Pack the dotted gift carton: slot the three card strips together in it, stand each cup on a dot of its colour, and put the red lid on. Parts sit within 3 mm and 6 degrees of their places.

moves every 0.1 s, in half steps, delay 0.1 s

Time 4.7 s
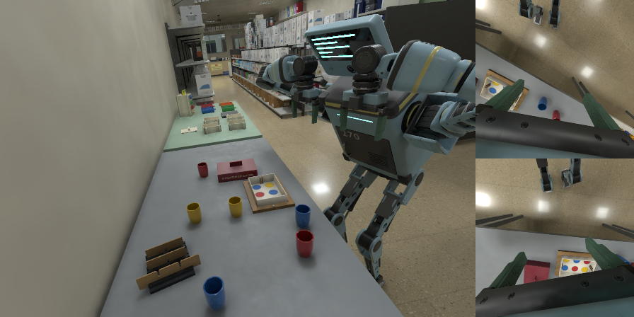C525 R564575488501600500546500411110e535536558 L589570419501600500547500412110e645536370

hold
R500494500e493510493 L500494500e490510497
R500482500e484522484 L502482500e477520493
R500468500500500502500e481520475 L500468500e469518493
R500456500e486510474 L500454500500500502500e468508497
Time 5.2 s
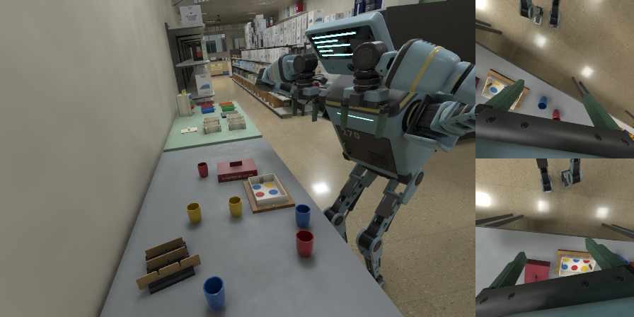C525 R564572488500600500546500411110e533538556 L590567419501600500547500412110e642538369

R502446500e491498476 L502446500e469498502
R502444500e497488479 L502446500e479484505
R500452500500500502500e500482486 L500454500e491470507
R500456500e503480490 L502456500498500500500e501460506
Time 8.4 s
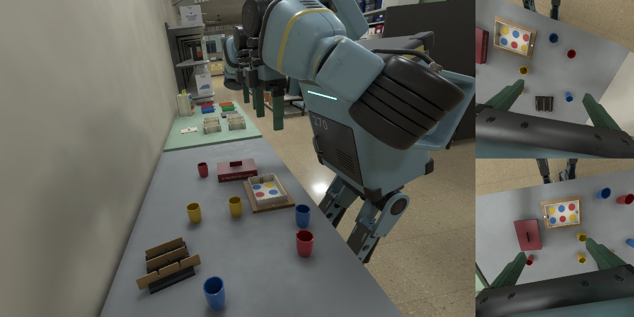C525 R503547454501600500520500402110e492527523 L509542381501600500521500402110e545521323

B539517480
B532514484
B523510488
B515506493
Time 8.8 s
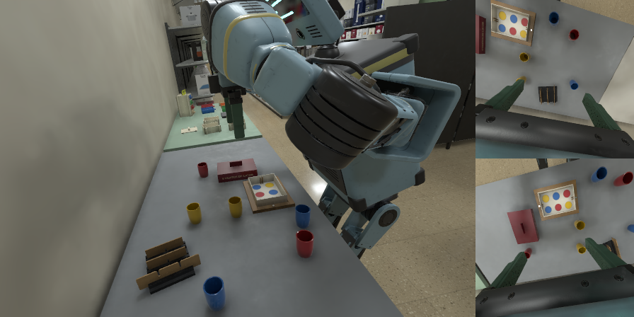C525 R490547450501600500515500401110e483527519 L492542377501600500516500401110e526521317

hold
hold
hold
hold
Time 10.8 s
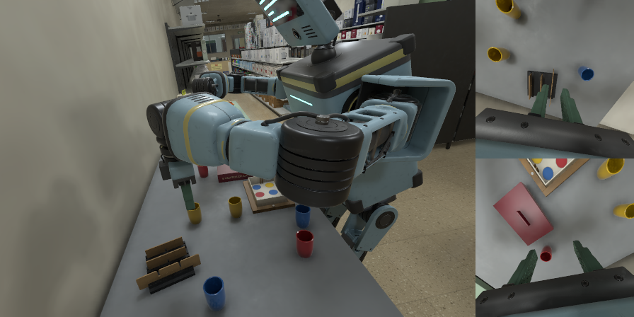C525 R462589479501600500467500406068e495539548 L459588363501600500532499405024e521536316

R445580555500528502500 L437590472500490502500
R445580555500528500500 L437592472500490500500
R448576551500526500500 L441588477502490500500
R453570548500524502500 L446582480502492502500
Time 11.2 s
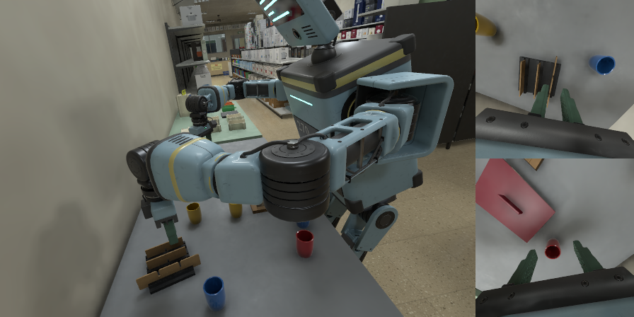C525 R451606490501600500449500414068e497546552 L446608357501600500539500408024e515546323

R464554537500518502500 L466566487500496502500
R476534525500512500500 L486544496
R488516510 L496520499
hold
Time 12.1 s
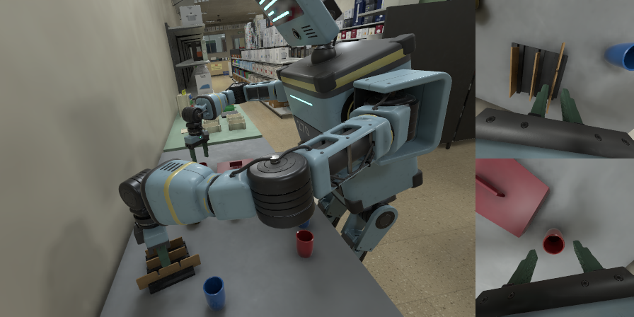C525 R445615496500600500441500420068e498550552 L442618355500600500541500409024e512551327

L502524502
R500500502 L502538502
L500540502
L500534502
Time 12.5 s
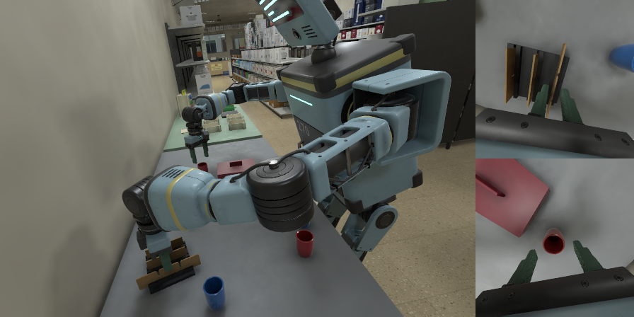C525 R445614496500600500441500420068e498550552 L442624356500600500541500409024e512553327

L502526500500500500476
L500514500
L500506500
hold
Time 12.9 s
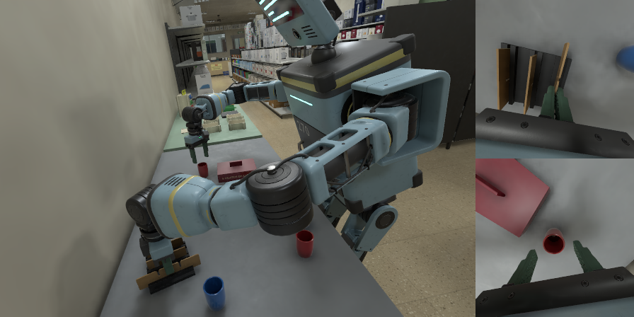C525 R445614496500600500441500420068e498550552 L442629356500600500541500409002e512556328

L500502500
hold
L500500500
L500482500
L500460500
L501434504
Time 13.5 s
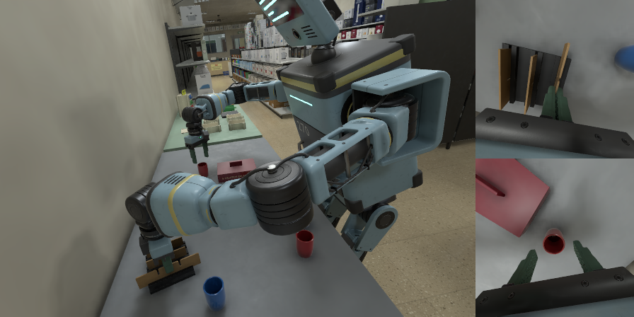C525 R445615496500600500441500420068e498550552 L442625356500600500541500409002e512554328

L510422512500498500500
L528436532500488500500
L546464555500478500500
L560486574500470500500
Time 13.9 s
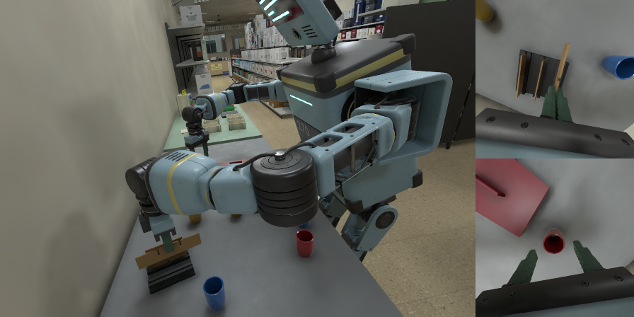C525 R445614496500600500441500420068e498550552 L448612362500600500548500412002e514548324

L567496583502466498500
L570500585502464498500
L572500586500462498500
L572500588500462500500
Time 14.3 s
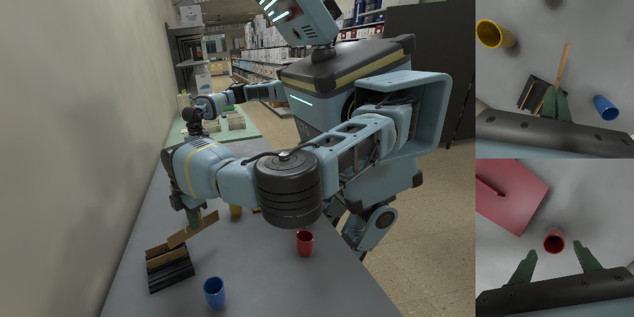C525 R445614496500600500441500420068e498550552 L463611381500600500570500428002e514549324

L572502588502464500500
L572502588502464498500e480500527
L572500588500462498500
L572500588500462498500
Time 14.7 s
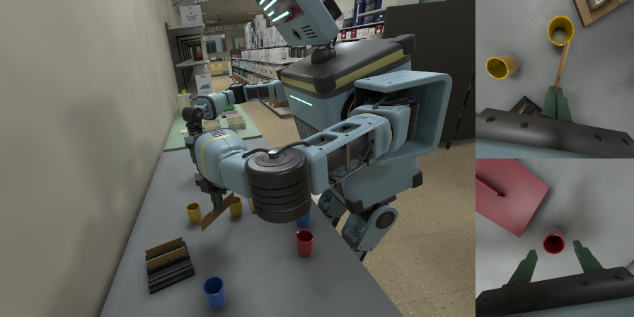C525 R445615496500600500441500420068e498550552 L478611399500600500586500450002e510549330

L572500588502462500500
L570502585502462500500
L572500586500462498500
L572500588500462498500
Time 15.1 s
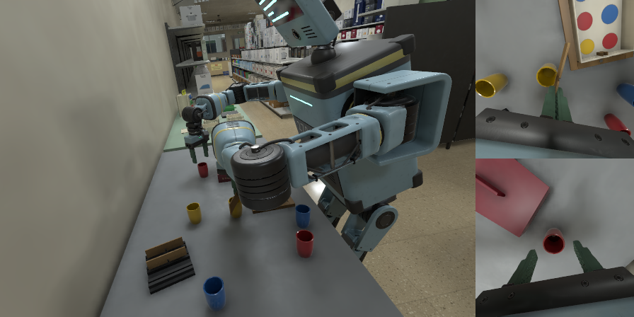C525 R445614496500600500441500420068e498550552 L494611418500600500597500475002e504552342

L570500587500464500500
L570500587500464500500
L569502583502464500500
L564506576502466500500
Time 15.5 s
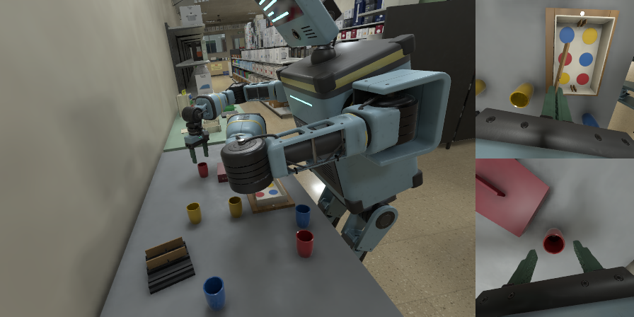C525 R445614496500600500441500420068e498550552 L509611437500600500600500502002e499555361

L552514560500474498500
L531526537500484498500
L512532516
L503520505
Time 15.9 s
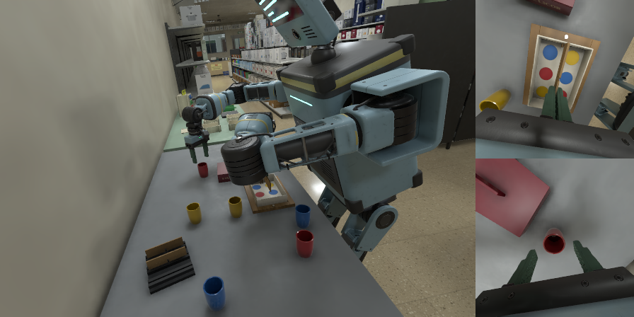C525 R445614497500600500441500420068e498550552 L517616446500600500599500515002e499559371

hold
L500500500
R500500500
L500502500
L502510498
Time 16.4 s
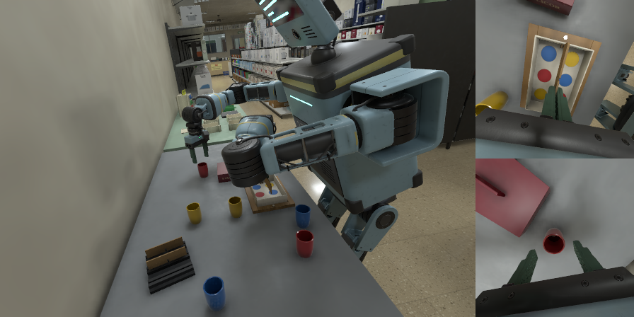C525 R445614496500600500441500420068e498550552 L517617446500600500599500515002e499560371

L502516498
L502516500
L500514500
L500514500498500500500
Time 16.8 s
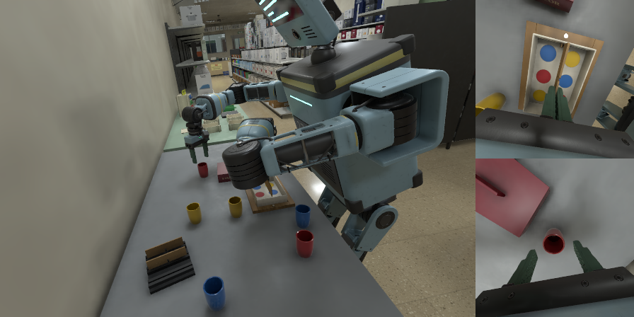C525 R445614496500600500441500420068e498550552 L517620446500600500599500515002e499562371

L500516500
L500522500
L500528500
L500530500
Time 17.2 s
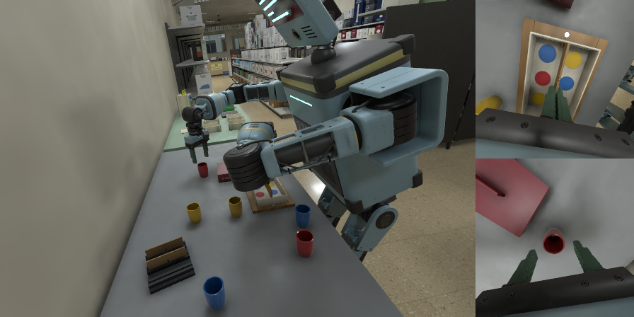C525 R445614496500600500441500420068e498550552 L517625446500600499599500515002e500564371

L500528500
L500522500
L500516500
L500508500
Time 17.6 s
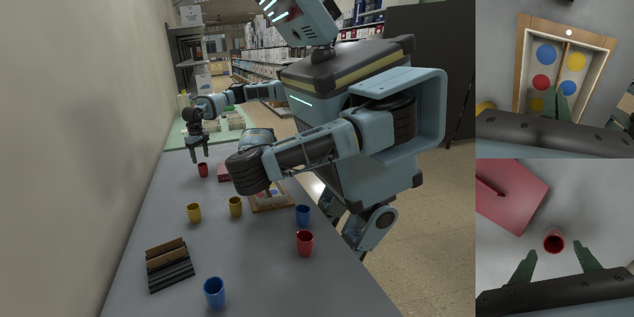C525 R445614496500600500441500420068e498550552 L517630446500600499599500515002e501566371

hold
hold
L500506500500500500514
hold
hold
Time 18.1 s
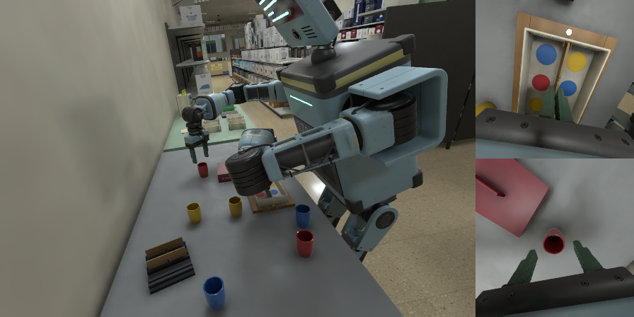C525 R445615496500600500441500420068e498550552 L517631446501600499599500515016e501567371

hold
L500488500
L500470500
L498450498
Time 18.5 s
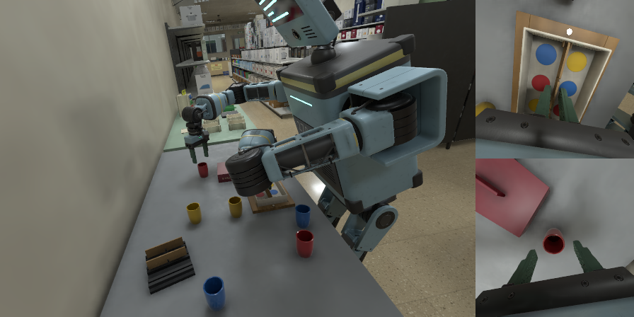C525 R445614496500600500441500420068e498550552 L517629446500600499599500515016e500565371

L497430495
L487432490500496500500
L473452478500486500500
L461476466500476500508
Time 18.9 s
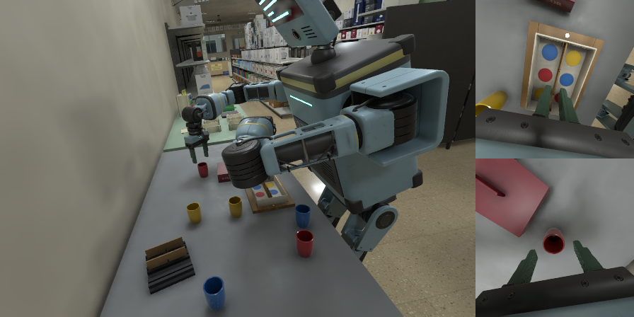C525 R445614496500600500441500420068e498550552 L515616444500600499598500517016e499558368

L451490460500470500500
L448498456500466500500e506490448
L446500454500462500500
L446500454500462500500
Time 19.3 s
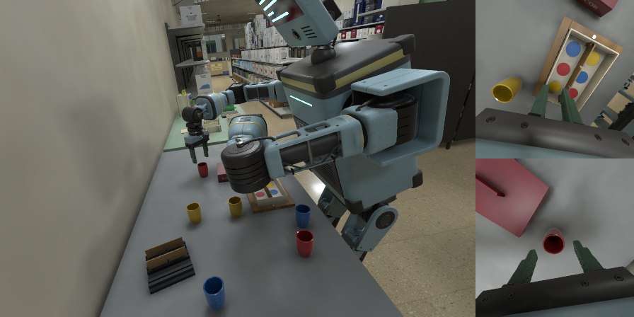C525 R445614496500600500441500420068e498550552 L506613437500600499593500537024e499557360

L446502456500464500500
L444500455500464500500
L444500453500462502500
L445500451500462502500
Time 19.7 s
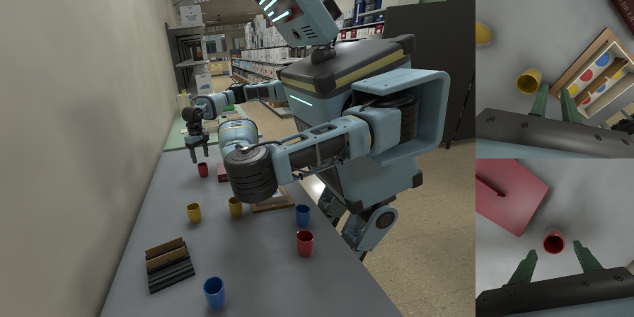C525 R445614496500600500441500420068e498550552 L493614425501600499577500564024e502556348

L444500453500464500500
L444500453500464500500
L446500456500464500500
L446500454500462500500
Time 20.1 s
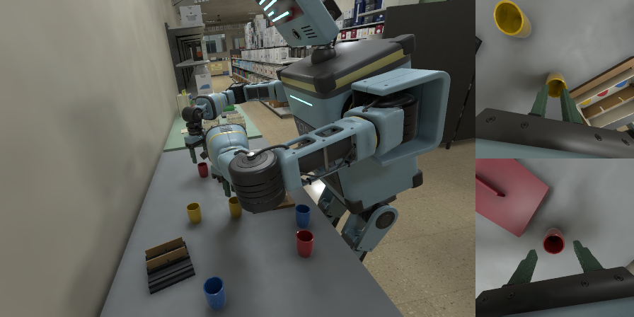C525 R445614496500600500441500420068e498550552 L481614415501600500556500583024e505556342

L446500454500464502500
L446500454500464502500
L446500456500464500500
L444500455500462500500
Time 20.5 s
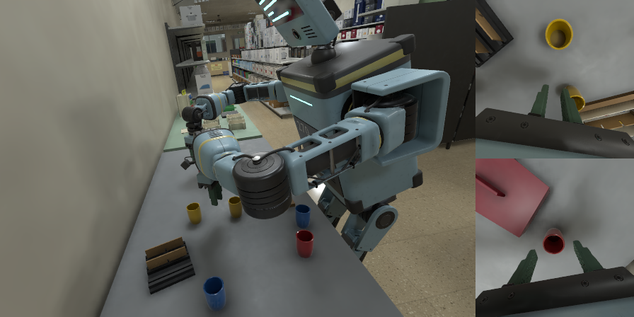C525 R445614496500600500441500420068e498550552 L469614405500600500532500595024e506556338

L444500453500462500500
L446500454500464500500
L446500454500464502500
L446500454500462502500
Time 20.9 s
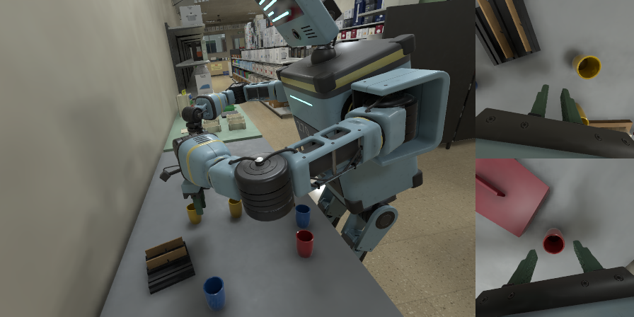C525 R445614496500600500441500420068e498550552 L457614395501600500504500600024e507556337

L446500454500462500500
L446500456500464500500
L446498458500466502500
L451500460500468502500
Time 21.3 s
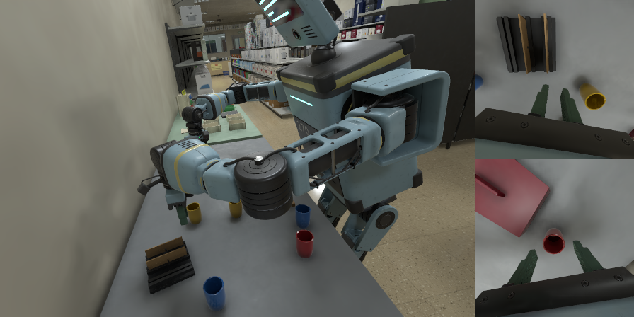C525 R445614496500600500441500420068e498550552 L445614385501600500476500597024e506555339

L461504466500472500500
L471514476500480500500
L482526485
L491526493
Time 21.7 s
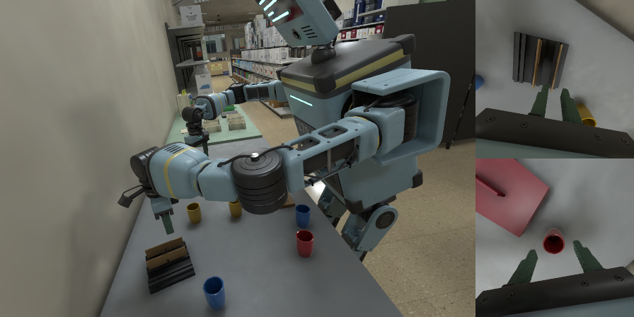C525 R445614496500600500441500420068e498550552 L438616379501600500459500591024e505556342

hold
L500502500
hold
hold
